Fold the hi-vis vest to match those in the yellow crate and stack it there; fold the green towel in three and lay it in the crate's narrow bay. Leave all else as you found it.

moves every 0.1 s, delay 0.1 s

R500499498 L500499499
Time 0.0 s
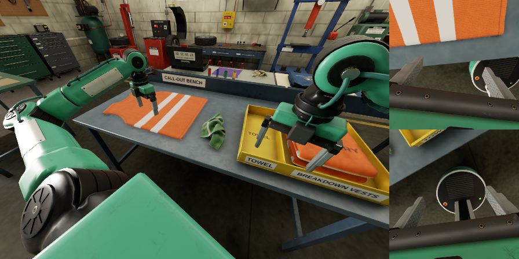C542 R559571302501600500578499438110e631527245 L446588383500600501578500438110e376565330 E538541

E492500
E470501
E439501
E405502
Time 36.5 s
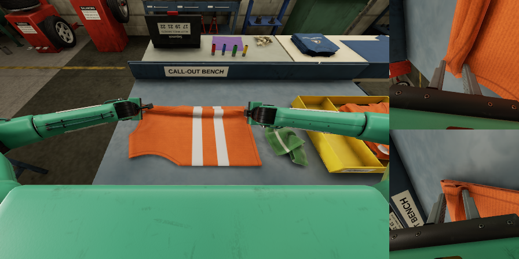C557 R576642373500571571500571429030e648569287 L428642380500571571500571429030e357577287 E500556

R500499495494500500500 L500499496494501500500
R500499492494500500500e499492503 L500499492494500500500e502493504
R500500489494500500500 L500500489494500500500e501492503
R500500488494500500500 L500500487494500501500
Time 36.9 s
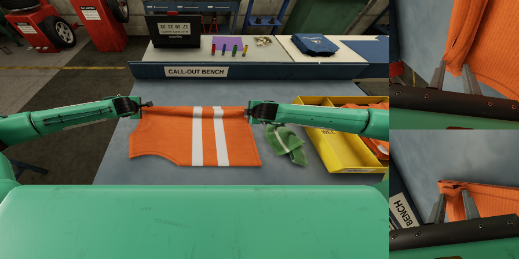C557 R576643371500576565499565424030e648567288 L428643378500576565500565424030e357575288 E500556

R500500487494500500500 L500500487494500500500
R500500487494500500500 L500500488494500500500
R499500488495500500500 L500499488495500500500
R500499489495500500500 L500499489495500500500
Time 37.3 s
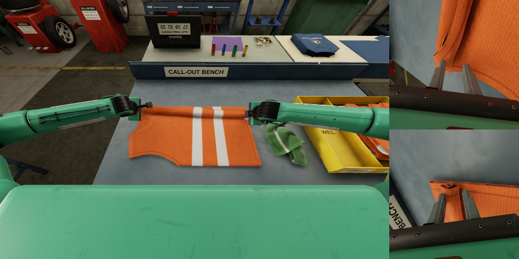C557 R576643366500582558499558418030e649565288 L428643373500582558499558418030e356573288 E500556

R500498489496500500500 L500499490496500500500
R500498489496500500500 L500498490496500500500
R500499489496500500500 L500498489496500500500
R500498489496500500500 L500498490496500500500
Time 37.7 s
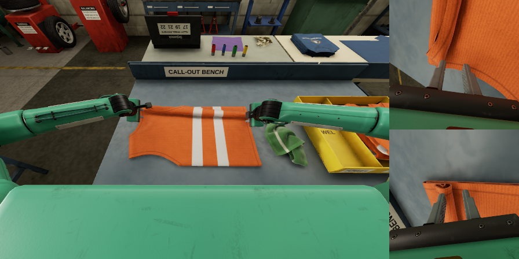C557 R575643362500585553499553415030e649564287 L427643369500585553500553415030e356572287 E500556

R500498488496500500500 L500498490496500500500
R500498488495500500500 L500498490495500500500
R500498489495500500500 L500498490495500500500
R500497490496500500500 L500497490496500500500
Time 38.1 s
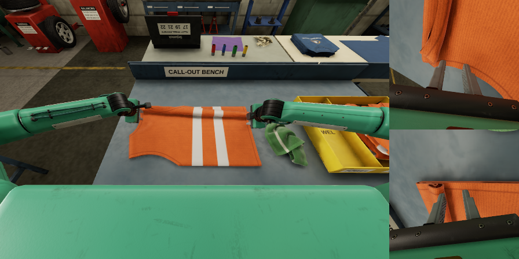C557 R575642357500588547499547412030e650563286 L428643365500588547499547412030e355571287 E500556

R500497490497500500500 L500497491497500500500
R500498492498500500500 L500497493498500500500
R500498494498500500500 L500498495498500500500
hold
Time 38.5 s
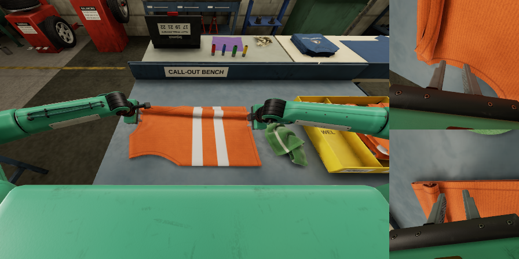C557 R575642354500590543499543410030e651563285 L428642362500590543499543410030e354570286 E500556

hold
R500500499
hold
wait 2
R498496500498500500470e497494506 L505496501498500500470
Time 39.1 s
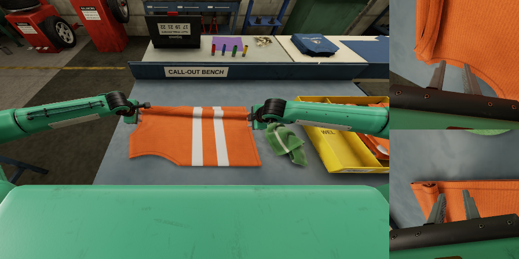C557 R575642354500591543499543409030e651563284 L427642362500591542499542409030e354570286 E500556

R497492502496500500500 L510492503496500500500
R495488505494500500500 L516487506494500500500
R494486506493500500500 L521484508493500500500
R492484507491499500500 L525482510491499500500
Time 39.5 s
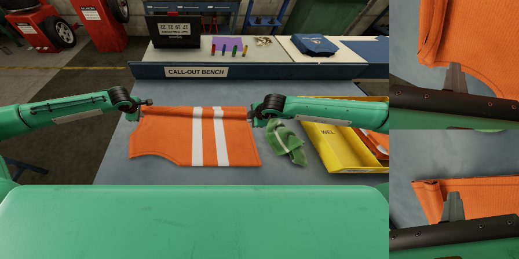C557 R574639355500593538499538407000e649560287 L431639363500593537499537407000e357569290 E500556

R492485508490500500500 L527484511490499500500e524491532
R490488510490500500500 L529487512490500500500e528494533
R491494510490499500500 L530492512491500500500e528498530
R491496512491499500500 L532496513491500499500e533501531
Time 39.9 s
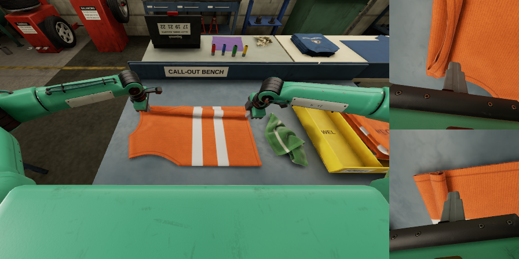C557 R571633359500597525499525403000e645556294 L442633368500597525500525403000e367566303 E500556

R491498513493500500500 L532498514493500500500
R490499515494500500500 L534499515493500500500
R490500516493500500500 L535500515494500500500
R490500517493500500500 L536500516494500500500
